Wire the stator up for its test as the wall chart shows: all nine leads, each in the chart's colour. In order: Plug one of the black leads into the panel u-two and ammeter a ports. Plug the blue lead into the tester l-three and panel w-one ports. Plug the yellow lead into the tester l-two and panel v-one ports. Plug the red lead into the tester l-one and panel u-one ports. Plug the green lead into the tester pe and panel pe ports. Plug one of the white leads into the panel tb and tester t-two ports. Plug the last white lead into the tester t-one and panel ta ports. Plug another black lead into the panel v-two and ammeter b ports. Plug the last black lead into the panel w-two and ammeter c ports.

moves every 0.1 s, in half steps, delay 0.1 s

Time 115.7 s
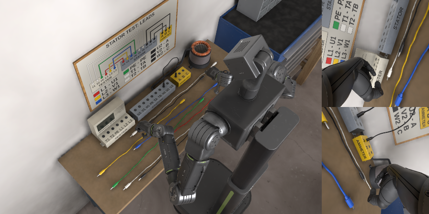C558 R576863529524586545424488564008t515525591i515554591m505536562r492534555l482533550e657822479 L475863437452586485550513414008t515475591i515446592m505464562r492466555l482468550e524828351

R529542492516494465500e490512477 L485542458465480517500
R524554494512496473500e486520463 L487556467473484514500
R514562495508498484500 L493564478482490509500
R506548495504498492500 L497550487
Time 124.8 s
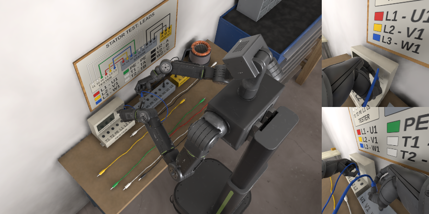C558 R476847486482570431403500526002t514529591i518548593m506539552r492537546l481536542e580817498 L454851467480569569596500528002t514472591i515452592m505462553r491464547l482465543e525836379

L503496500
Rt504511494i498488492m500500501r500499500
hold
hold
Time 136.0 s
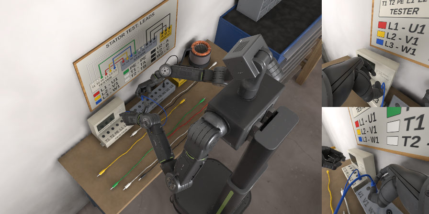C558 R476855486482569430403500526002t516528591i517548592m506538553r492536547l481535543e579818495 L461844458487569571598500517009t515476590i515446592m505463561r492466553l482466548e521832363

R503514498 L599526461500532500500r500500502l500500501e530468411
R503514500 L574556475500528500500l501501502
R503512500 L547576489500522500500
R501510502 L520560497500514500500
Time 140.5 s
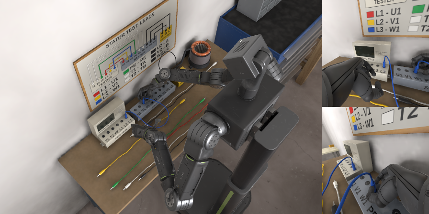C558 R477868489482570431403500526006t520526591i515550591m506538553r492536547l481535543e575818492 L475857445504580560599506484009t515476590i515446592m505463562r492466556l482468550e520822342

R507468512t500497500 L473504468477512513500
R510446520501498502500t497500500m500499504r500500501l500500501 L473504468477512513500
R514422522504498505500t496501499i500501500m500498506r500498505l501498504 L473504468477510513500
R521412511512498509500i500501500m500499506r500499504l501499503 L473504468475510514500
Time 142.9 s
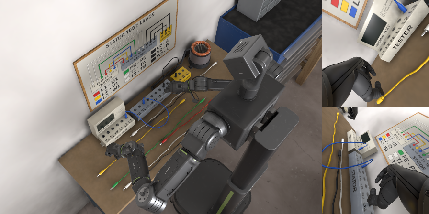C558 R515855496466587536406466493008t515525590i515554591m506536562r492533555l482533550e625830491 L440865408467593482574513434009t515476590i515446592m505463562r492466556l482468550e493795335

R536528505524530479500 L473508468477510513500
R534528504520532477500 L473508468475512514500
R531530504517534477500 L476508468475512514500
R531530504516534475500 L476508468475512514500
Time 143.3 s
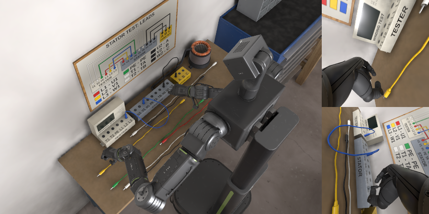C558 R522860498486584553402479507008t515525590i515554591m506536562r492533555l482533550e626834480 L435867401458586471568509428009t515476590i515446592m505463562r492466556l482468550e492794335

R531530504516534475500 L474508470477510513500
R531534504516534475500 L474514470477510513500
R530538502516534475500 L477522470479510512500
R525548503514530479500 L480534475482508509500
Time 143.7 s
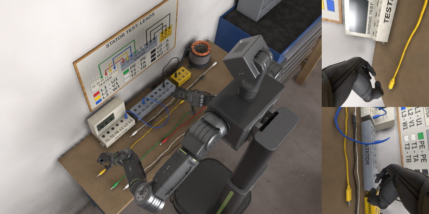C558 R528865499510578561404492526008t515525590i515554591m506536562r492533555l482533550e622836471 L429869395449577462563503422009t515476590i515446592m505463562r492466556l482468550e491794335

R520562503511524484500 L491544485489504506500
R514560502507516489500 L498540494495502504500
R507538499 L503524500
R504516499
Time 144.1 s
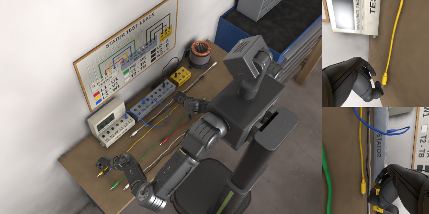C558 R531874500525573564407499538008t515525590i515554591m506536562r492533555l482533550e617837465 L427875393446573459561500420009t515476590i515446592m505463562r492466556l482468550e493799337

L503500500
hold
hold
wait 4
R502514499 L504510499
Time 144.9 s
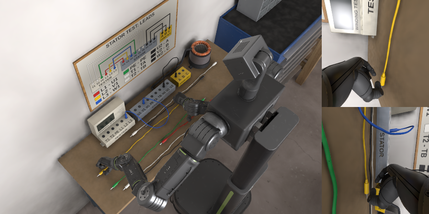C558 R532876499526572564408499539008t515525590i515554591m506536562r492533555l482533550e617837465 L427877393445573459560500420009t515476590i515446592m505463562r492466556l482468550e494800338

R503526498 L506522498
R503532498 L507528499
R503526498 L506524501
R502516499 L504514499
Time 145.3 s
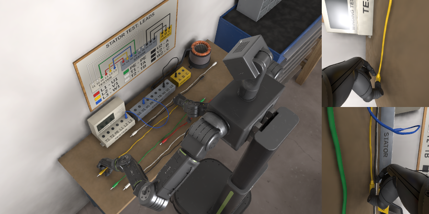C558 R532880499527572564408499539008t515525590i515554591m506536562r492533555l482533550e616837465 L427880393445573459560500420009t515476590i515446592m505463562r492466556l482468550e495803339

L503506500
Rt500500501
hold
Lt500500501
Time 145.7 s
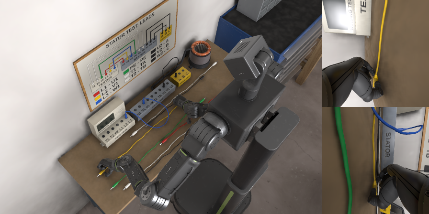C558 R532882499526572564408499539008t514525590i515554591m506536562r492533555l482533550e616837465 L427882393445573459560500420008t514475590i515446592m505463562r492466556l482468550e495804340

Rt500502501i500498501 Lt500498501i500503500
R501498502t501504500i501495500 L502498499t500496500i500505500
R501496502 L502494499i501505500
Ri501495500 L502494499i501506500
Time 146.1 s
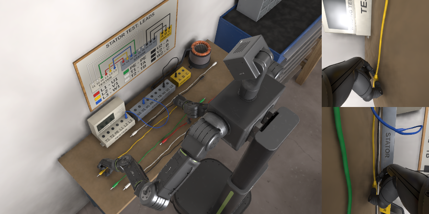C558 R532882499526572564408499539005t514527590i515552592m506536562r492533555l482533550e616837464 L427881393445573459560500420005t514473590i515448592m505463562r492466556l482468550e495804340

R503496500t500498500i500499500 L503492500t500498500i501505500
R504488499t500507496i501492495m500500499r500500499l500500499 L504486499t501499499i501504498r500500499l500500499
R504480499t502516490i503484489m500500498r500500498l500500498 L504478499t501489494i502512492m500500498r500500498l500500498
R500470497t503522485i505481485m500500497r500500497l501500498e498498507 L505470504t503480487i504518485m500500497r500500497
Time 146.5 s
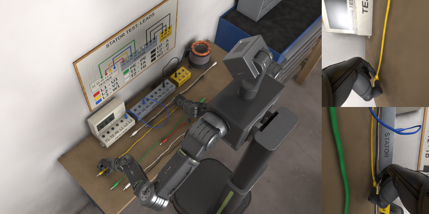C558 R532880499526572564408499539002t514528590i515549590m506536562r492533555l482533549e616837465 L427880393445573459560500420003t515473590i516452592m505463562r492466555l482468550e495803339

R496466495t503520487i504483488m500500497l501501498 L508464507t503478485i503519484l501500498
R496474495t502517490i503485491m500500497r500500498l501501498 L506472505t504477485i502521483m500500497r500500498l501500498
Rt501513493i502489495m500500497r500500498 Lm500500497r500500498
Rt501511494i502491496r500500498l500500498 Li504522483r500500498l500500498
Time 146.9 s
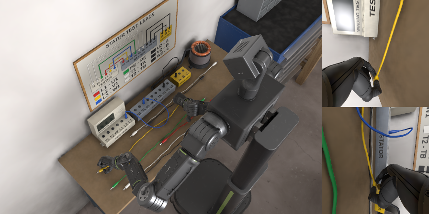C558 R531876498526572564408499539002t515528590i515549591m506536558r492534552l482534547e616837465 L428875393445573459560500420001t513471590i516452592m505463558r492466553l483467547e494800337

Rm500500497r500500498 Lt505477484m500500497r500500498l500500498
Ri501490495r500500498l500500498 L503498500
Li505522481m500500498r500500498l500500498
R500494500498498501500m500501498r500501498l500500498 L504494505502498499500t506477483m500500498r500500498l500499498
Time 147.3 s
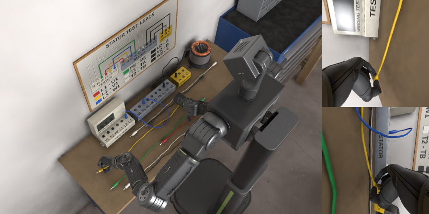C558 R531875498526572564408499539002t514529590i516549591m506536555r492533549l482534545e616837465 L428875393445573459560500420001t513471591i516452593m505463555r492466550l483467545e494799337

R492466496497488510500 L507472519512494499500e492488499
R481434492496478521500 L512448539522488496500
R474412490496470528500 L518434552531484494500i505522482m500499499r499499499l500499499
R474408490496468531500t502513492i502488493r500501499l500501500 L518428557535482493500
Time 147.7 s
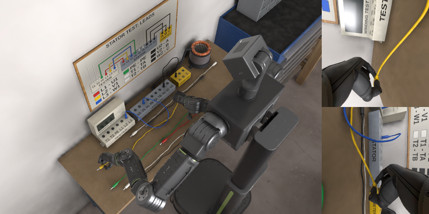C558 R529870498518574564406495533002t514528590i515549591m506537553r492534548l482534543e618837467 L429871397448576461563504423001t514471591i515452592m506463553r492466549l482467544e493798337

R473406491494468532500t503516490i503486491m500501500 L518428557535480493500
R471408489494468532500t503518489i503484489 L517428555535480493500
R465412491490470530500t504519488i502482488r499501500 L517434555532482493500r500499499l500499500
R459420489485470529500t504522486i504481486e495490552 L517438555532482493500
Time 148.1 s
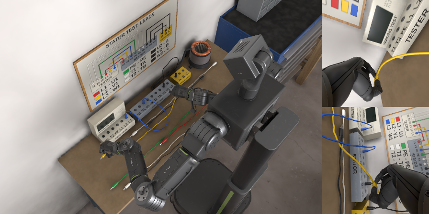C558 R521852495488577562404475512002t514529590i516548592m506538553r492535547l482535543e622836473 L433857408456586475574518435002t515472591i515452592m505462553r491465548l482466543e492796337

R453434488477472526500t504523484i505480484 L519446554534482492500
R447446488470474523500t504525483i505478483 L518456552534482492500
R445458487465478517500 L519466551534482492500
R442466487461480515500 L518472549534480492500e507534522
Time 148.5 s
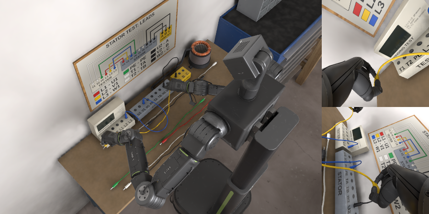C558 R511840493466582546408461501000t514530590i515548592m506538553r491536547l482535543e620834481 L436848419464592489582526448002t515472591i516452592m505462553r491465547l482465543e492799339

R442472487460480513500 L520480548533480490500
R442474487459480512500 L521486547534482489500
R442474487460480511500 L521488547534482489500
R442476487459482509500 L521490547533482490500
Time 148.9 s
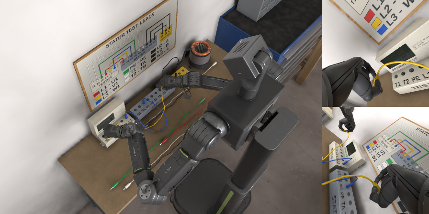C558 R500836490456587521411455500000t513530590i516548592m506538553r491536547l482535543e612832488 L439845428471595505589529465002t515472591i516452592m505462553r491465547l482465543e493806344

R442478487458484507500 L521490547533482490500
R445480487457488503500 L521492547533482490500
R449482486456490499500 L521492547534482489500
R455484487455492494500 L521492547534482489500
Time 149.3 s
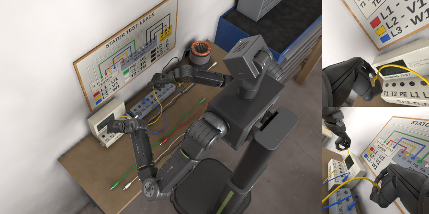C558 R489832486452588494412452504000t513531590i516548592m506538553r491536547l482535543e602828493 L443844437476595521594528481002t515472591i516452592m505462553r491465547l482465543e497814350

R459488486456494489500e448474518 L521492547534482489500
R463490488458496485500e451468528 L521492547533482490500
R466492489458498482500e453464531 L521492547533482490500
R469494489460500481500e456462531 L521492547533482490500
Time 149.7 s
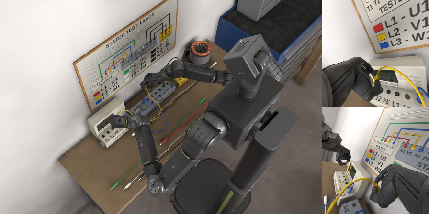C558 R481830483459586468409462513000t513531590i516548592m506538553r491536547l482535543e593824497 L446842446479590538597524498002t515472591i516452592m505462553r491465547l482465543e502821357

R471498489461500479500e457466520 L521494547533482487500
R473504491461502479500e456474506 L519496544533482487500
R474514495463502478500 L515500542533480487500
R473526498463502478500t507521485i505480485r500501499 L509506538533480490500
